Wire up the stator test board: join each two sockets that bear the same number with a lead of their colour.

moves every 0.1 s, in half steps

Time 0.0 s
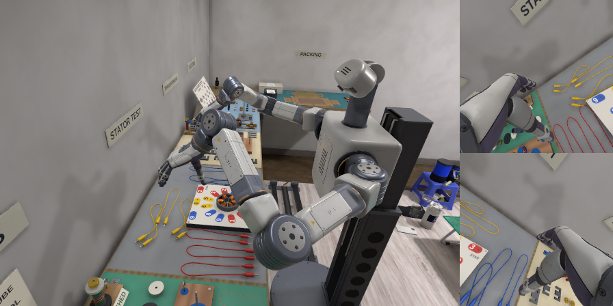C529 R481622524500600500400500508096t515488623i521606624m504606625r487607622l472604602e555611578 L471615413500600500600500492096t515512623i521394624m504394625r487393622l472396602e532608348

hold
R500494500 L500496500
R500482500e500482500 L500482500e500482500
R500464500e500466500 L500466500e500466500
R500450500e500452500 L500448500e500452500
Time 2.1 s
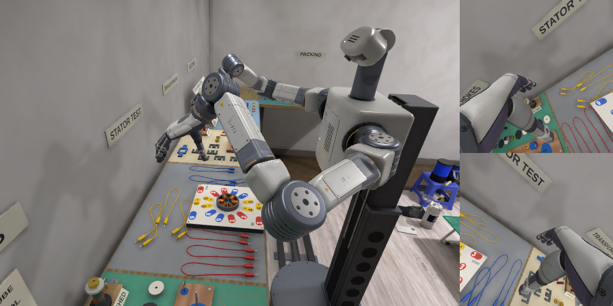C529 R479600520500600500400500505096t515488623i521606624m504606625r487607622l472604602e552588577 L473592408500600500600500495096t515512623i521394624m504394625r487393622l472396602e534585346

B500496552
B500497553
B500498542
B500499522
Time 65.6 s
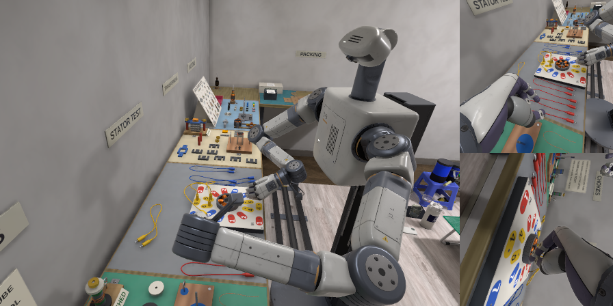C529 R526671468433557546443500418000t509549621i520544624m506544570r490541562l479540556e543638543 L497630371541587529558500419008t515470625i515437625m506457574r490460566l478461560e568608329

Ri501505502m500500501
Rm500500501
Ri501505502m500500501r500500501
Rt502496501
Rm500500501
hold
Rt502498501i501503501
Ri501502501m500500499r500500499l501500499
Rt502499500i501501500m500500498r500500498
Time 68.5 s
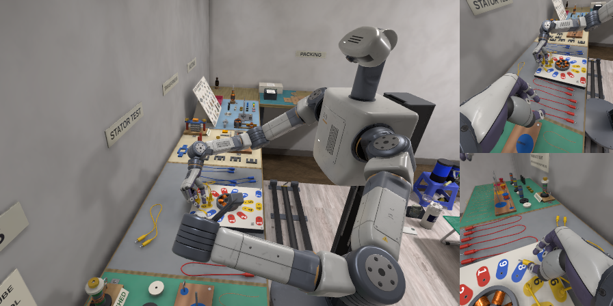C529 R477670453545579458432500427009t515530624i516564625m506544574r490541566l479540559e539637537 L497630371541587529558500419008t515470625i515437625m506457574r490460566l478461560e568608329

hold
hold
R502504500
R509518492
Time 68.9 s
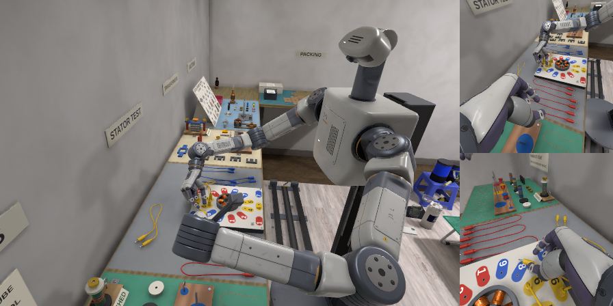C529 R478671453545579458432500427009t515530624i516564625m506544574r490541566l479540559e540638537 L497630371541587529558500419008t515470625i515437625m506457574r490460566l478461560e568608329

R517532484
R517536484
R511530492t500505500i500496500e505506497
R504522497
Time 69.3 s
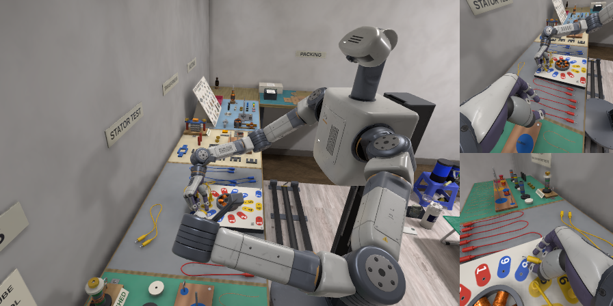C529 R480677451545579458432500427006t515532624i516562625m506544574r490541566l479540559e541640536 L497630371541587529558500419008t515470625i515437625m506457574r490460566l478461560e568608329

R500514500t500505500i500495500
Rt499505500i500495500
Rt499505500i501495500
Rt498502500i500499500
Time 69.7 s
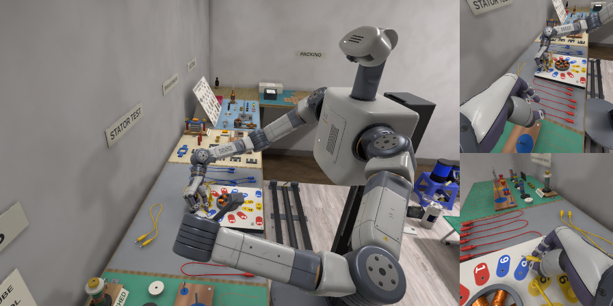C529 R480678451545579458432500427002t517534625i516558626m506544574r490541566l479540559e541640536 L497630371541587529558500419008t515470625i515437625m506457574r490460566l478461560e568608329

Rt499508497i501493497m500500499r500500499
Rt499509497i501493497m500500497r500500497l500500498
R504496497
R504476499503500504500m500500497r500500497l500500497
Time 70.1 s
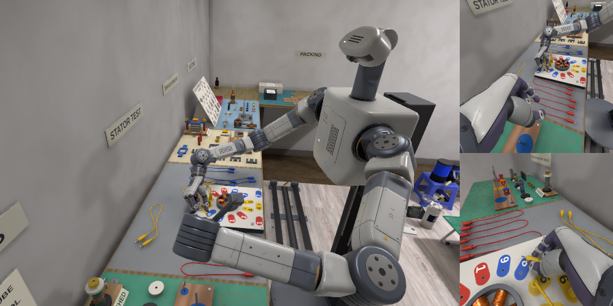C529 R481677451545579458432500427001t516534625i516557625m506544572r490541564l479540557e541640536 L497630371541587529558500419008t515470625i515437625m506457574r490460566l478461560e568608329

R506450499509498512500m500500497r500500498
R508424498519498525500t501509497i501493498m500500497r500500497l500500498
R503404485528496535500t501511497i501491497m500500497l501501498
R486386462536496544500t502512496i502490496m500500497r500500497l501501498
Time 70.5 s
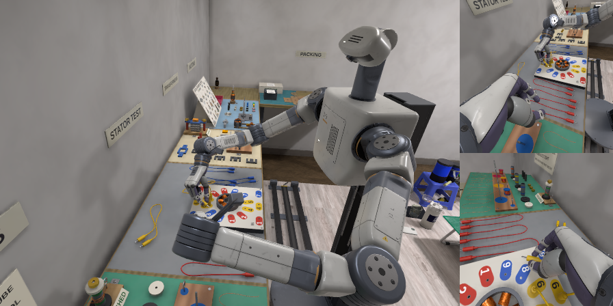C529 R481663450530591471433498425001t515535625i516557625m506544568r490541561l479540555e539635541 L497630372541587529558500419008t515470625i515437625m506457574r490460566l478461560e568608329

R485386448539496549500t502512496i502488496m500500497r500500497l500501498
R506400450541496551500t502513496i502487496m500500497l500500498
R542430469541494551500t502514495i502487495m500500497r499501498l500501498
R571454487541494551500t502515495i503485495
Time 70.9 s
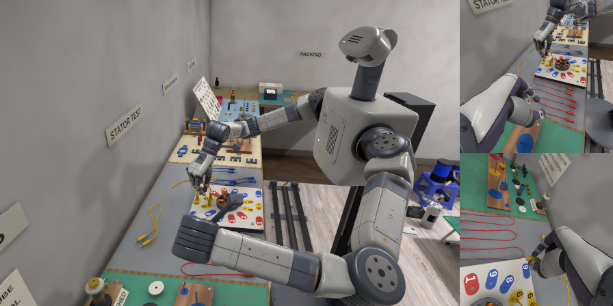C529 R481646443502600495436497423000t516535624i516557625m506544565r490541558l479541553e529624536 L497631371541587529558500419008t515470625i515437625m506457574r490460566l478461560e568608329

R591476505541496551500t502517494i503484494m500501498l500501499
R604488519541496551500r500501499l500500499
R615506531541496551500
R622530544541494551500i502484493m500500499r500501499l500500499e504508497
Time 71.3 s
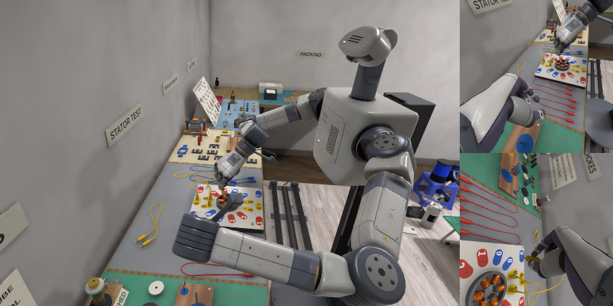C529 R499643447468592521439497421001t516535624i517556625m506545563r490542557l478541551e528622535 L497630371541587529558500418008t515470625i515437625m506457574r490460566l478461560e568608329

R614562554541496549500
R590596559541496549500
R570610559538496543500
R562604561532496536500t503518494r500501499e533540509
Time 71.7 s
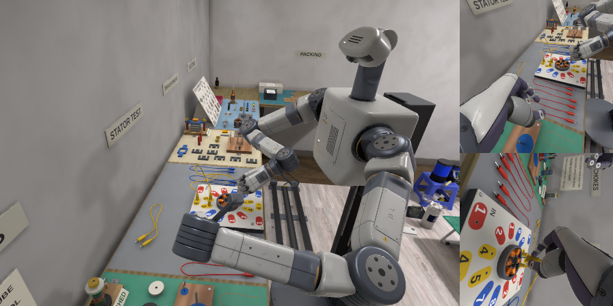C529 R517658458440569541442499418000t516535624i517556625m506545563r490542556l478542551e532629536 L497630371541587529558500419008t515470625i515437625m506457574r490460566l478461560e568608329

R553580558522498526500e528530517
R543560548e525520523
R527538533
R512518516
